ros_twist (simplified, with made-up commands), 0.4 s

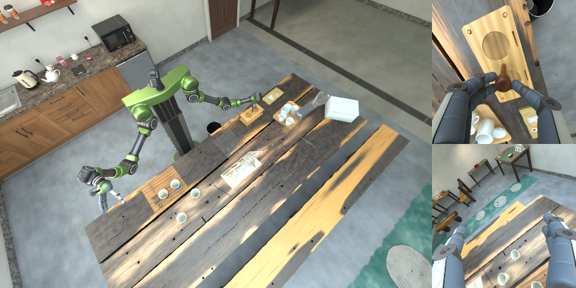R 578 -656 825, 84 -20 -51, -42 -83 -37, 126, tips 0 -75 146, 12 74 147, -12 74 147. L 285 827 208, 0 0 -100, -89 45 0, 22, tips 0 20 145, 12 -20 146, -12 -18 147. Base. Camera 1106 -255 1850, -39 25 -89, 63 77 -6

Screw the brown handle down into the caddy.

right_twist: {linear: {x: 0.000, y: 0.000, z: 0.000}, angular: {x: 0.00, y: 0.00, z: 0.00}}
right_gripper: {position: 0.126}
right_thumb: {thumb_x: 0.000, thumb_y: 0.000, thumb_z: 0.000}
right_index: {index_x: 0.000, index_y: 0.000, index_z: 0.000}
right_middle: {middle_x: 0.000, middle_y: 0.000, middle_z: 0.000}
left_twist: {linear: {x: 0.000, y: 0.000, z: -0.005}, angular: {x: 0.00, y: 0.00, z: 0.00}}
left_gripper: {position: 0.004}
left_thumb: {thumb_x: 0.000, thumb_y: -0.032, thumb_z: -0.013}
left_index: {index_x: 0.000, index_y: 0.027, index_z: -0.010}
left_middle: {middle_x: 0.000, middle_y: 0.024, middle_z: -0.008}
cmd_vel: {linear: {x: 0.000, y: 0.000}, angular: {z: 0.000}}
